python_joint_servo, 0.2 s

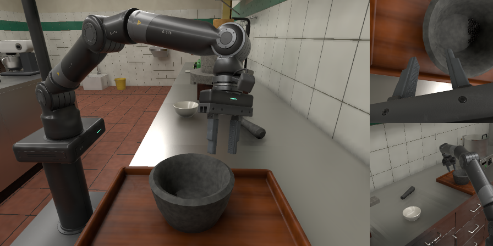R joints 27 52 -1 47 -19 76 38, 702 -432 992, -7 -34 -94, -88 -42 22, 42. Camera 649 -848 1219, -6 92 -37, 100 6 -2
arm.servo_j([0.480, 0.908, -0.024, 0.827, -0.335, 1.318, 0.666])
arm.gripper.move(0.042)

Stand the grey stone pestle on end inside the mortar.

arm.servo_j([0.419, 0.848, -0.031, 0.907, -0.329, 1.290, 0.752])
arm.gripper.move(0.064)
